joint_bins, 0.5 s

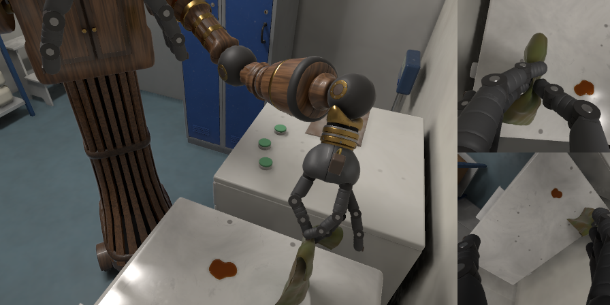R joints 112 -21 5 9 -115 -66, 667 20 483, 0 0 -100, 0 100 0, 126, tips 0 -75 145, 23 74 147, 0 74 147, -23 74 147. L joints 59 13 48 -140 84 -142, 818 261 190, 44 -48 -76, -73 -68 1, 0, tips 0 8 143, 23 5 144, 0 -8 150, -23 -78 145. Torso joints 786. Camera 1071 -8 635, -71 31 -63, 40 92 1

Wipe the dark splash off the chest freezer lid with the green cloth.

126 128 131 127 126 128 255 128 128 128 128 128 128 128 128 128 128 128 128 91 116 178 136 149 116 0 128 128 128 128 128 128 128 128 128 128 128 128 128
